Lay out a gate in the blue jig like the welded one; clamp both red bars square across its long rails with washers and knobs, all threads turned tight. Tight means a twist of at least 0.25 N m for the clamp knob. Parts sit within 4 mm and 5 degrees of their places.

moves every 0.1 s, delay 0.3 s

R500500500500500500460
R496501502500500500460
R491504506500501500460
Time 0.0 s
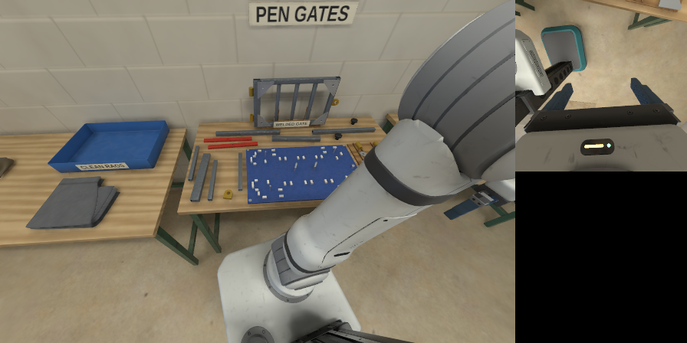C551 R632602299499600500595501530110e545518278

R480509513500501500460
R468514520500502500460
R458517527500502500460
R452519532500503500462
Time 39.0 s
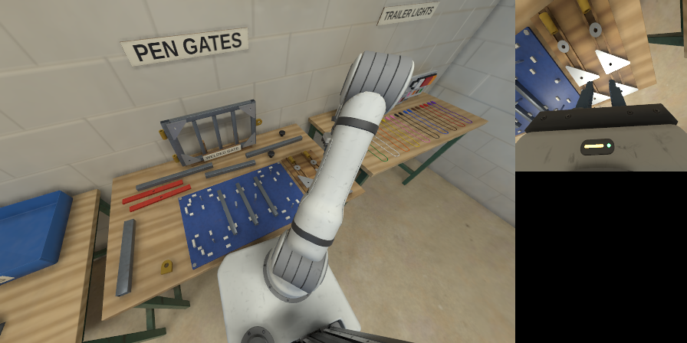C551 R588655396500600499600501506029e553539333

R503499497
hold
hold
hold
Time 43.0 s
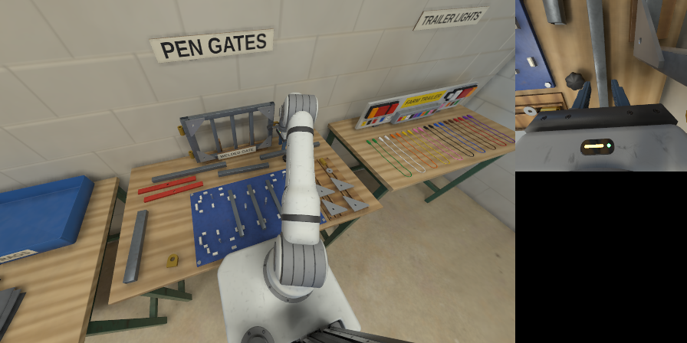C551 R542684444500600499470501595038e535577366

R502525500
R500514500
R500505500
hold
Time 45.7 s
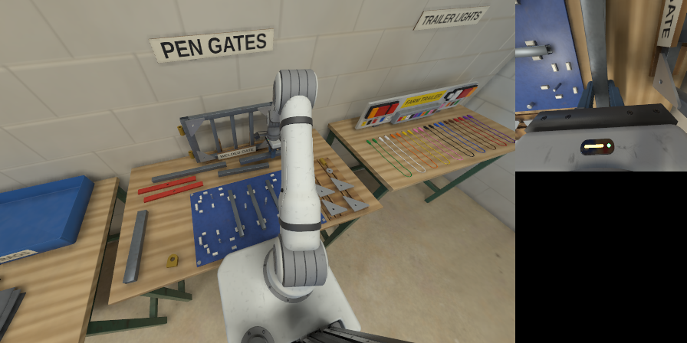C551 R516676414500600499470501595025e520550349

R453499453
R454501454
R460508460
R468514468
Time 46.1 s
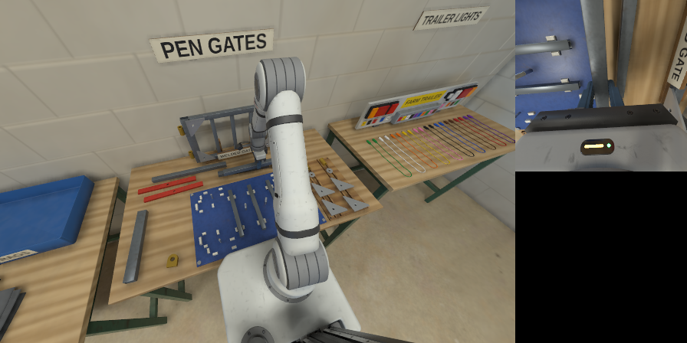C551 R497676395500600499470501595025e509543340

R481515481
R492513491
R498506498
R500501500
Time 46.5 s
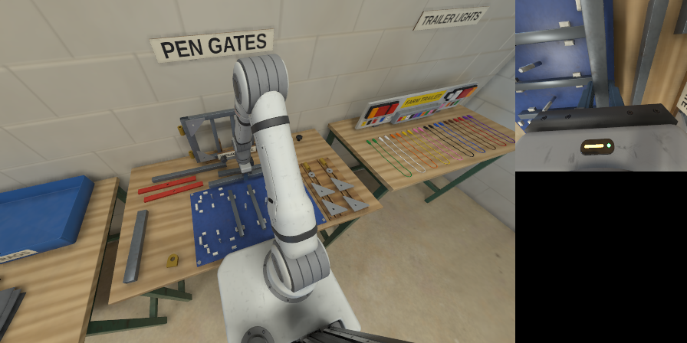C551 R484681382500600499470501595025e502542337

hold
hold
hold
hold
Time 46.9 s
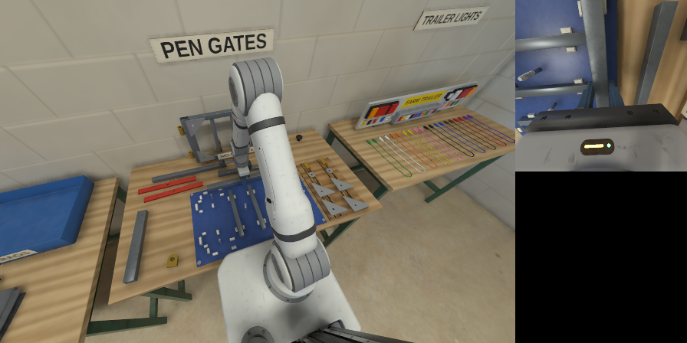C551 R483684381500600499470501595025e500544338

hold
R500503500
R500508500
R500514500
R501515500
R501513498
R501509497
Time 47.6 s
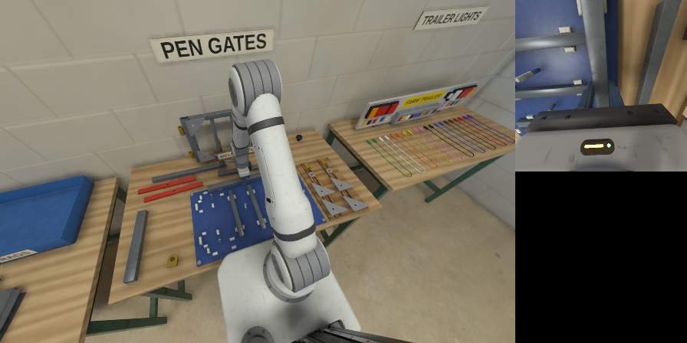C551 R483686381500600499470501595025e499545340

R501507497
R501506499
R500505500
R500503500
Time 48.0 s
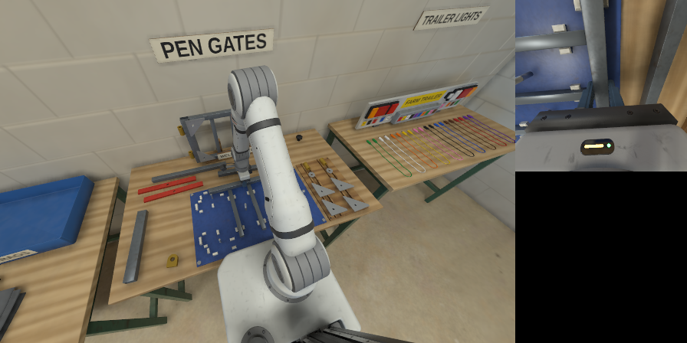C551 R483692380500600499470501595025e498550344

R500501499
hold
hold
hold
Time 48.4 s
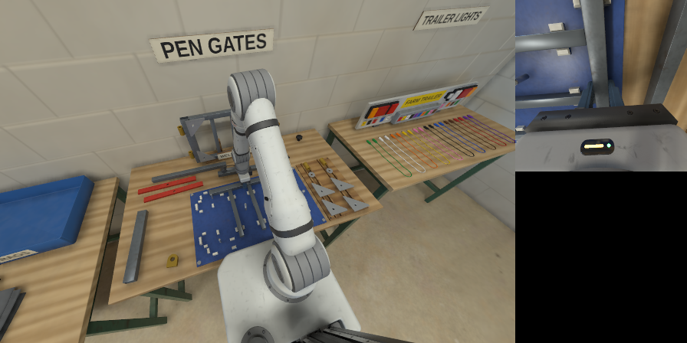C551 R483695380500600499470501595025e497551345

hold
R501500500500500500510
R501500500500500500509
hold
R500500500
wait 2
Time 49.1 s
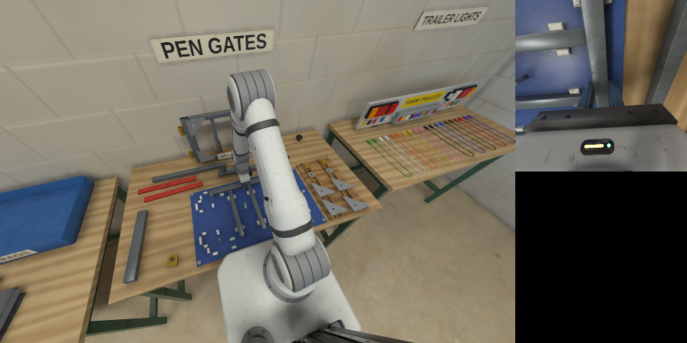C551 R483695380500600499470501595031e497551345

R500496500
R500489500
R499476501
R497462502
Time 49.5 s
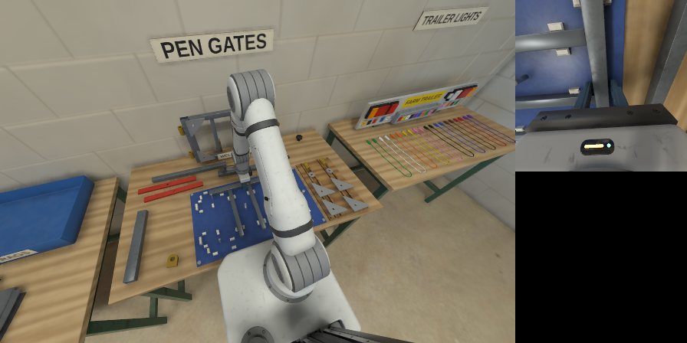C551 R483695380500600499470501595034e497551345

R486460511501500501500
R469470525503500501500
R455484537504500501500
R450493542504501501500
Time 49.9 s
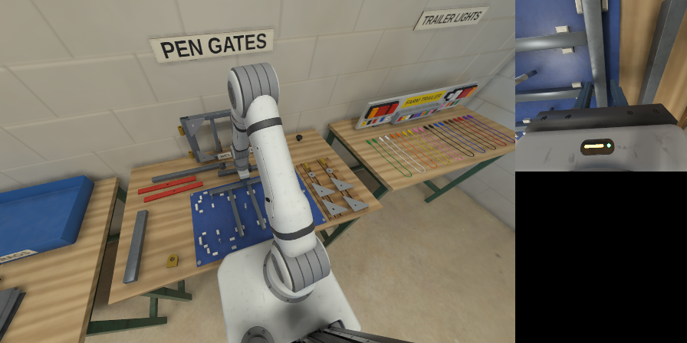C551 R482686381500600499470501595034e499545340

R450498542504501501500
R450500542504501502500
R452503539504500502500
R459505534504500501500
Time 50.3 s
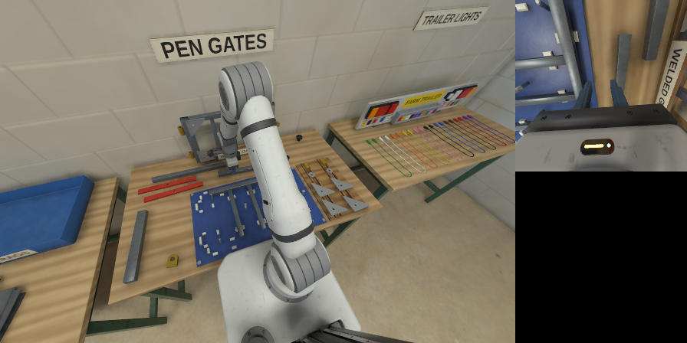C551 R464677396499600505471495595034e491549340

R471506525503500501500
R483508515502500501500
R493507507
hold
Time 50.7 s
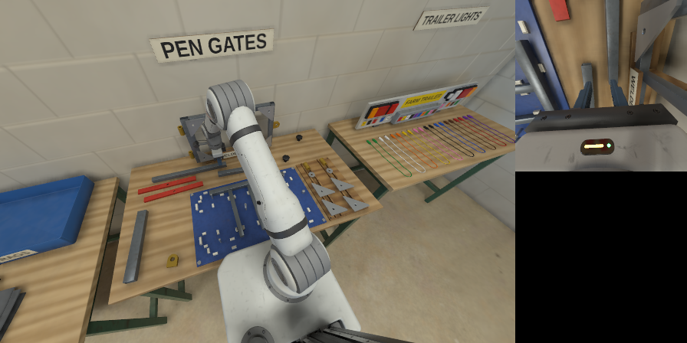C551 R446679412498599510471490595034e483560345

R500500500
hold
hold
hold
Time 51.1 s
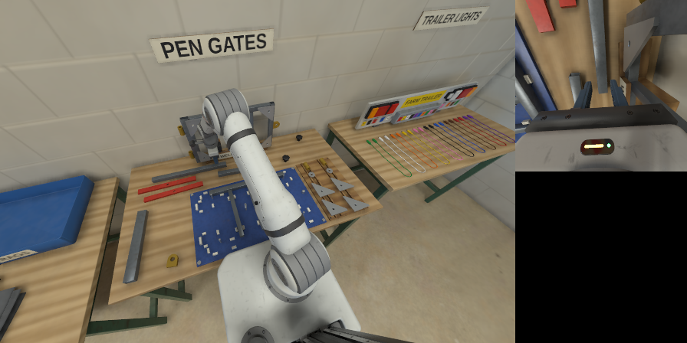C551 R443681414497599511471489595034e481563347

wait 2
R495500498
R488500496
R478500493
R470500491
R464501489
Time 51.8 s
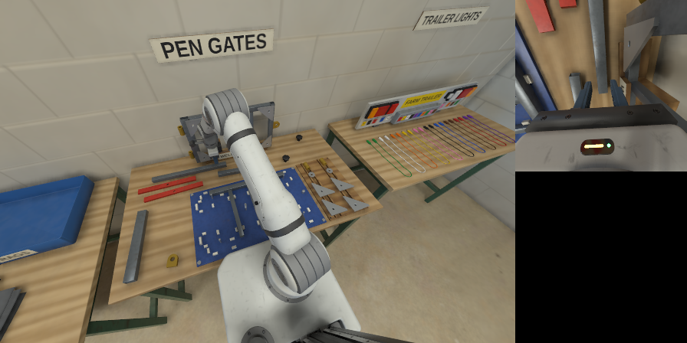C551 R441681414497599511471489595034e480563346

R461502488
R460504488
R461508489
R466516492
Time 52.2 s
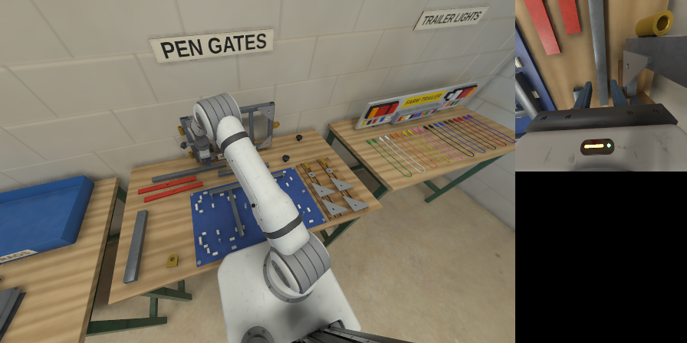C551 R431681411497599511471489595034e475565344

R473524495
R484529499
R493529502
R499522502
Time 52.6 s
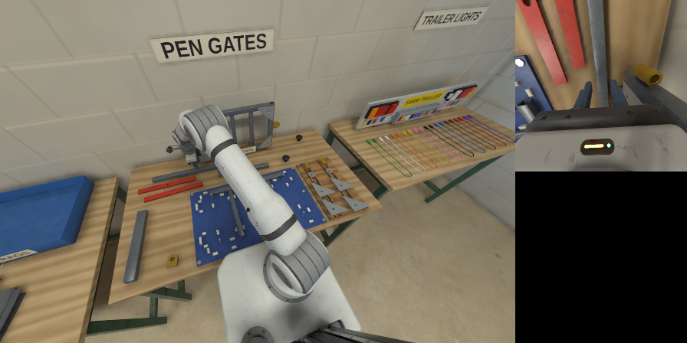C551 R414686406497599511471489595034e465576343

R501512501
R500504501
hold
hold
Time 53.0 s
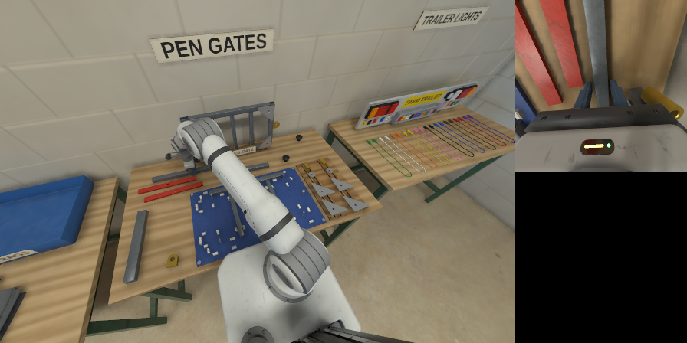C551 R411697407497599511471489595034e462583344

R500499500500500500466
hold
R500500500
hold
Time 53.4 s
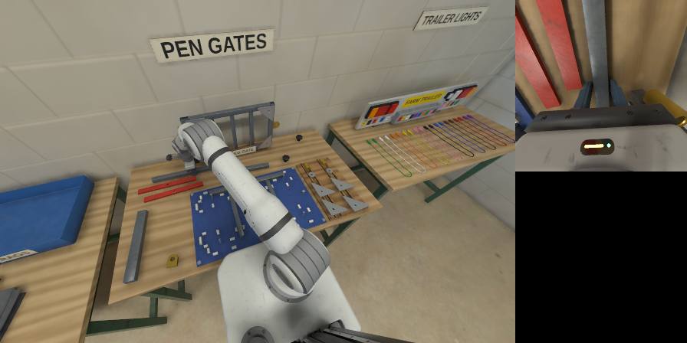C551 R411697407497599511471489595034e462583345

hold
hold
hold
hold
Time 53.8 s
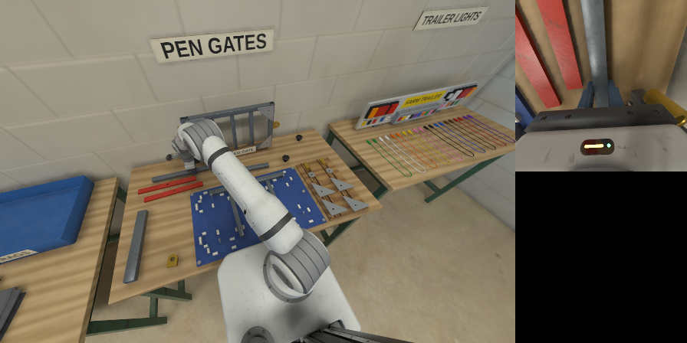C551 R410697407497599511471489595025e462584345

R500493500
R501485500
R502468499
R507454495
R517446489
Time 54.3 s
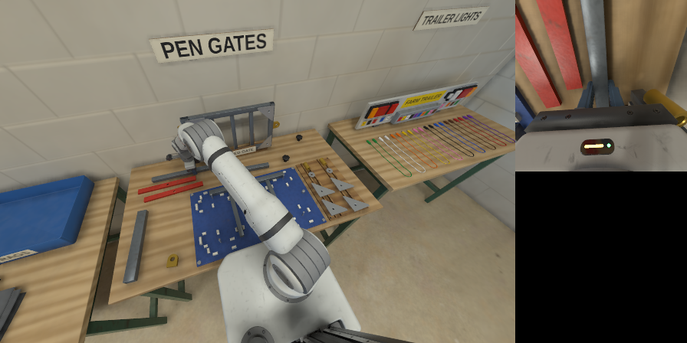C551 R411697407497599510471489595025e462583344

R529450482499500500500
R541464475498500500500
R549480470498500500500
R553492467498500500500
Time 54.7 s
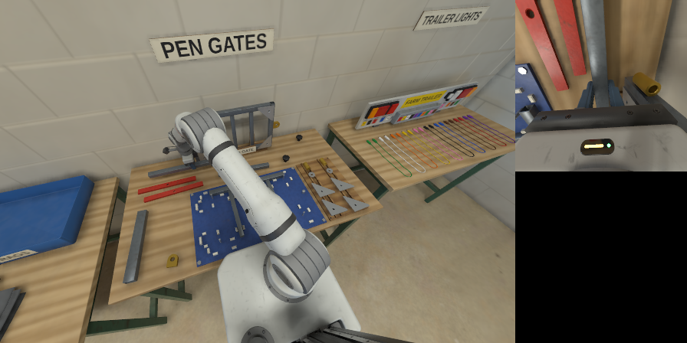C551 R416679404497599511471489595025e469565339

R554496466498500499500
R554498466497500499500
R555498467
R555498467498500499500
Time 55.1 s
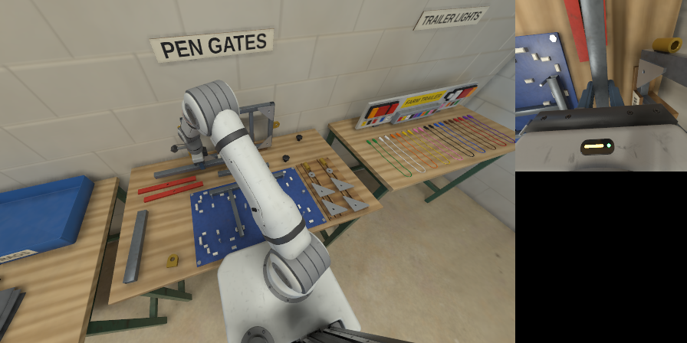C551 R432672393497600509471491595025e478551334

R554498467498500499500
R554498467497500499500
R554498467
R554498467498500500500
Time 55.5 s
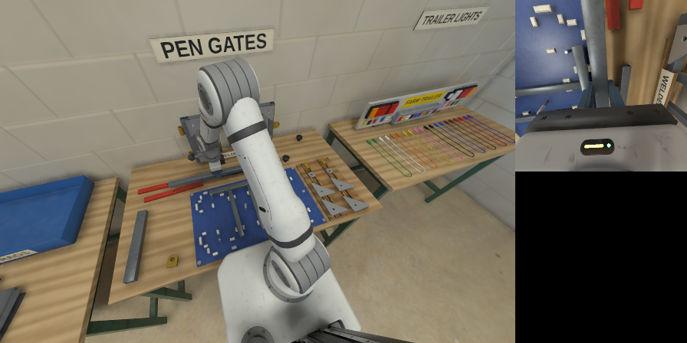C551 R458672378499600506470494595025e491538327

R554498466498500499500
R554498467498500499500
R552499468498500499500
R545499472498500500500
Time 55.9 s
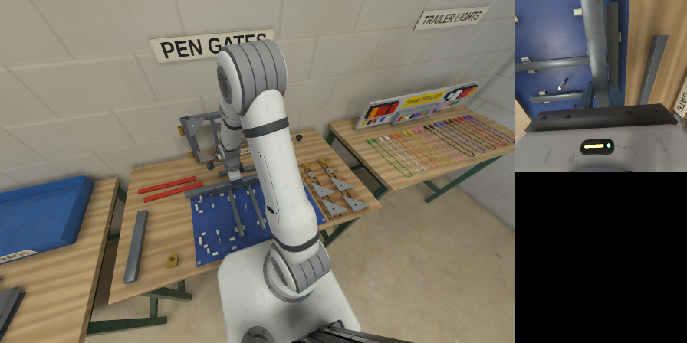C551 R480672364499600503470497595025e502531321

R537498477498500500500
R524498485
R514498492499500499500
R505499497
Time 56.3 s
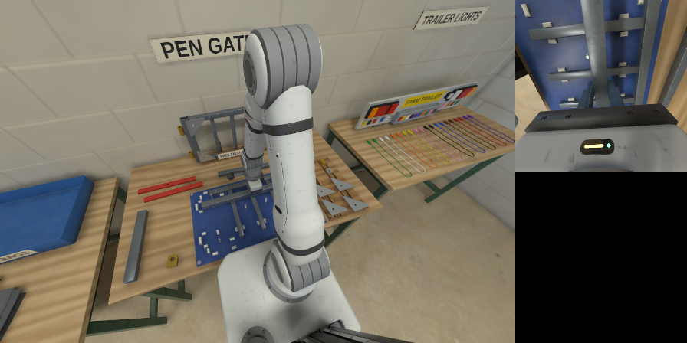C551 R500672352499600501470499595025e512526317

hold
hold
R500498500
R500498500500500501500 B499500500
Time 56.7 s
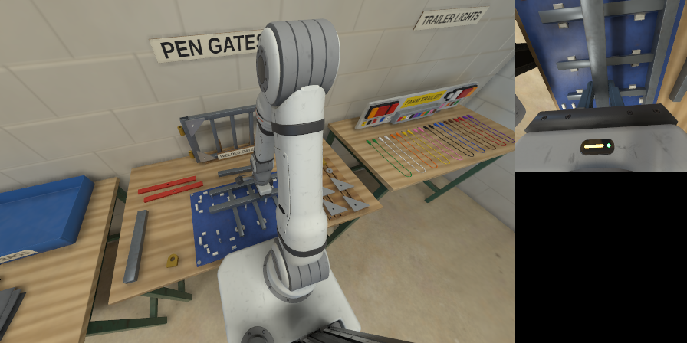C551 R505672349501600500470501595025e514526316

B493500500
B482500500
B470500500
B460500500
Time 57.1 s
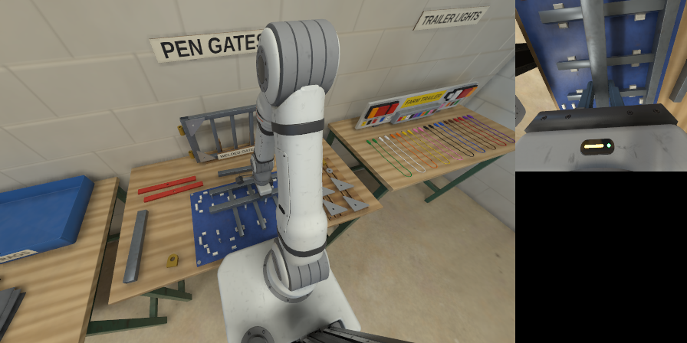C551 R505672348500600499470501595025e514526316

B455500500
B454500499
B456500499
R500498500 B463500499
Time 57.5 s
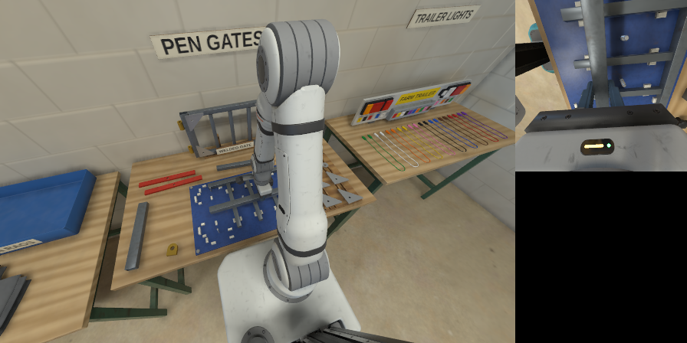C551 R505672349500600500470501595025e514526317

B474500499
hold
hold
hold
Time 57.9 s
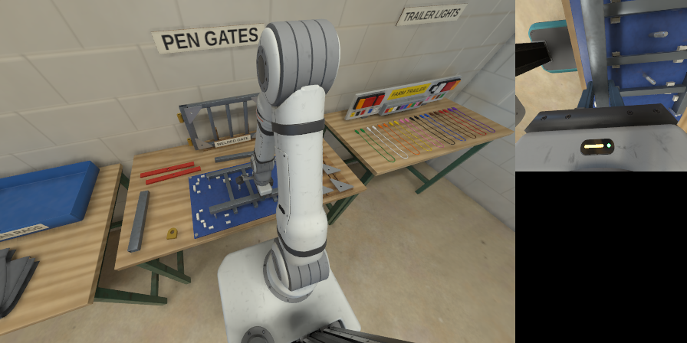C551 R505671349500600500470500595025e513526317

R500504499 B500500500
R501511498
R500521500
R500526500
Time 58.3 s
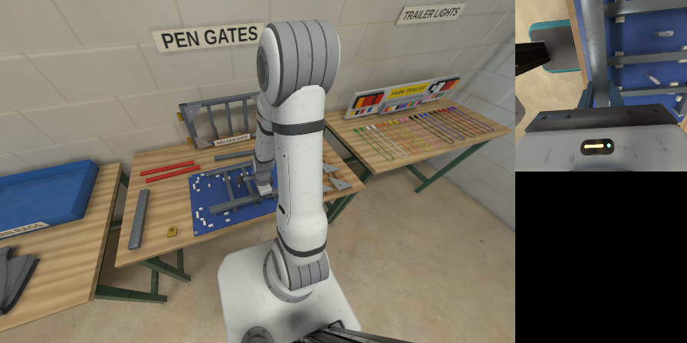C551 R505672349500600500470500595025e514526318

R500521499
R500512499
hold
R500500499
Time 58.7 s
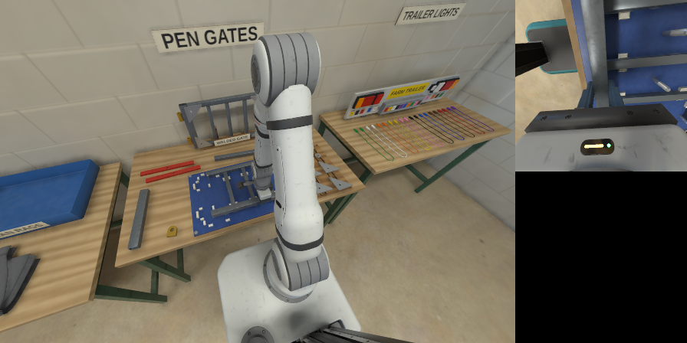C551 R505682348500600499470501595025e511533328

hold
hold
hold
hold
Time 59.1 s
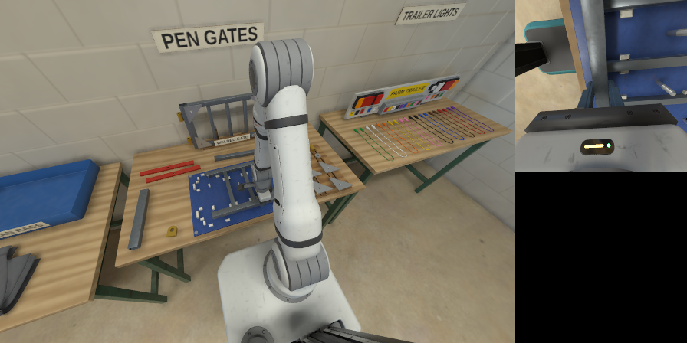C551 R505684348500600500470500595025e510534330

hold
R500502500
R500508499
R500513499499500501500
R500515500
R500513502
R499510502500500500500
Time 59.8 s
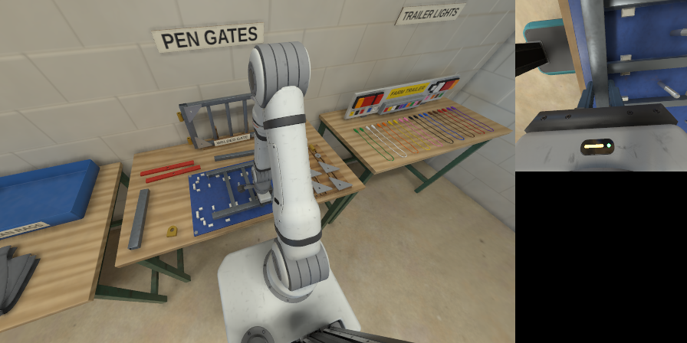C551 R505687348500600499470501595025e510537333

R499506502
R500505501
R500504501
R500502501
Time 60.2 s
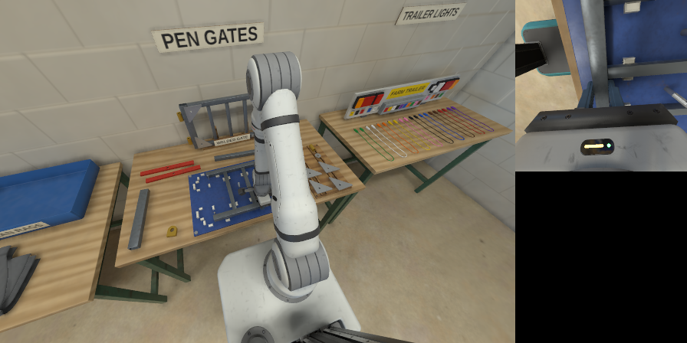C551 R505693349500600499470501595025e508542339

hold
R500499500
hold
hold
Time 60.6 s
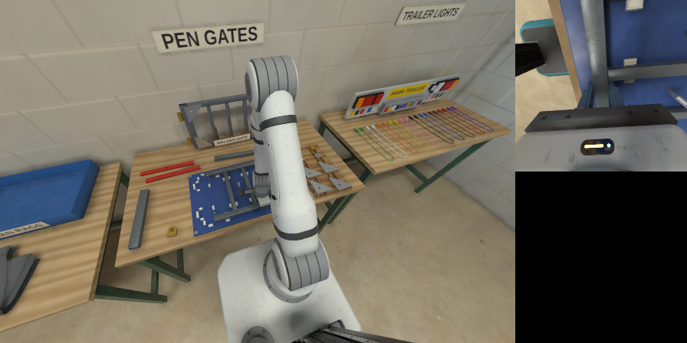C551 R505695349500600499470501595025e508543341

R500501500500500500510
R500501500500500500509
hold
hold
R500499500
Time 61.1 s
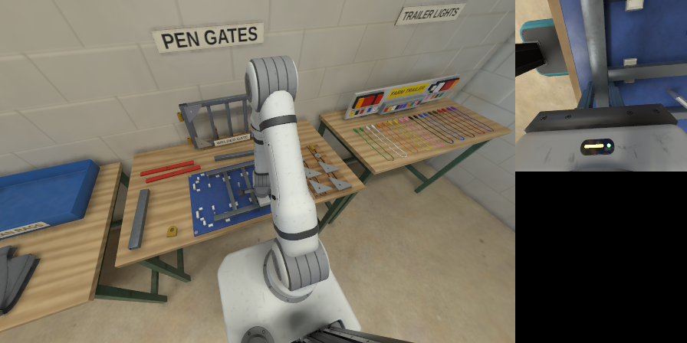C551 R505695349500600499470501595025e507543341

R500493499
R499485499
R494471498500502500500
R486461496500505500500
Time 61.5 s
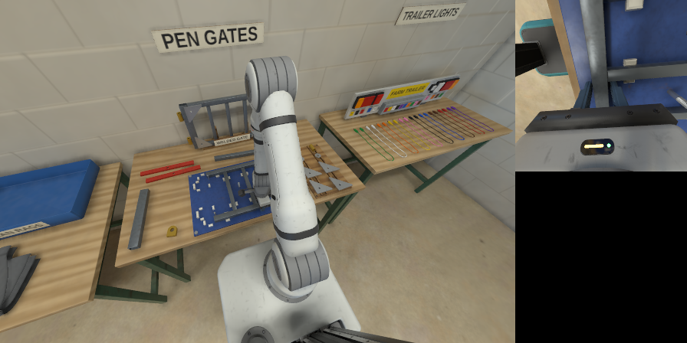C551 R505695349500600499470501595034e508543340

R469464492500510499500
R453475487500516500519
R443487486500519500500
R440495484500521500500
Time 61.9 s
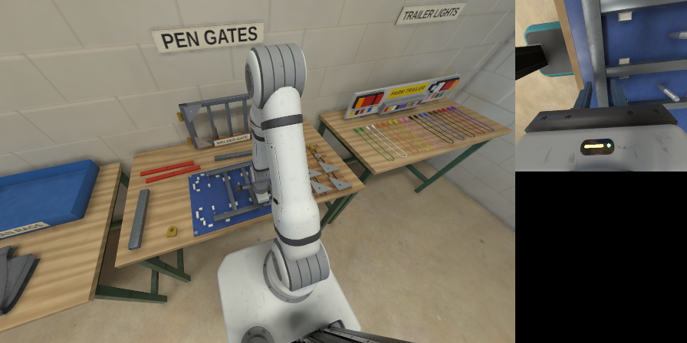C551 R502684348500600499473501596034e508534330

R439499483499521500500
R438500484499521501500
R438501484500521501500
R438501484500521501500
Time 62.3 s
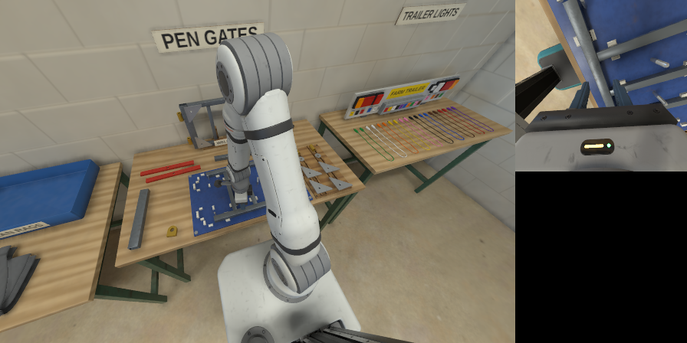C551 R478677342501600500501500600052e493531316

R437501483500521501500
R437500484499521501500
R438501484499521501500
R438501484500521501500
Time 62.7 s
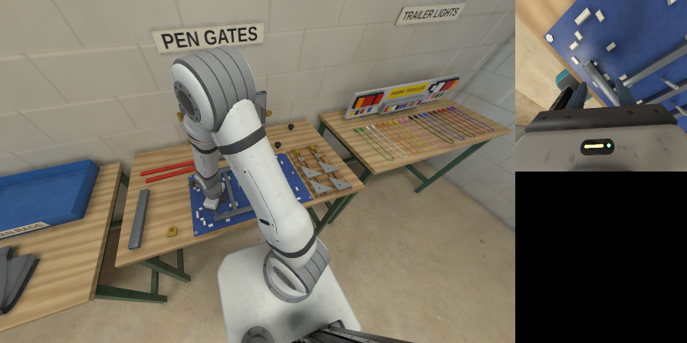C551 R456677337501600500527500596053e483533312

R438501483500522501500
R439501483500521501500
R439501484499521501500
R439500485499521500500
